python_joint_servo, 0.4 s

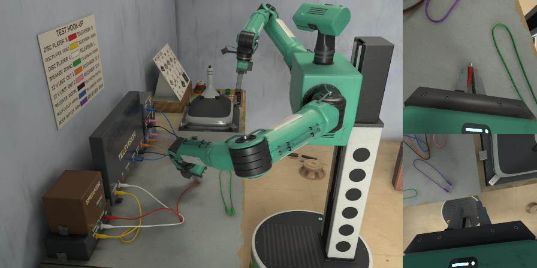R joints 139 52 -113 139 -66 79 -100, 373 -197 270, 15 0 -99, 0 -100 0, 30. L joints 90 53 -111 102 117 -61 -79, 520 208 15, -22 -45 -86, -90 44 0, 11. Torso joints 532. Base. Camera 357 1402 809, 11 -89 -44, -99 -11 -2
right.servo_j([2.433, 0.902, -1.978, 2.418, -1.154, 1.378, -1.751])
right.gripper.move(0.030)
left.servo_j([1.573, 0.919, -1.931, 1.786, 2.045, -1.058, -1.386])
left.gripper.move(0.011)
torso.move(0.532)
base.move(0.000, 0.000, 0.000)

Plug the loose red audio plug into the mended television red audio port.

right.servo_j([2.434, 0.902, -1.977, 2.418, -1.152, 1.379, -1.751])
left.servo_j([1.597, 0.937, -1.915, 1.805, 2.049, -1.071, -1.340])
left.gripper.move(0.000)
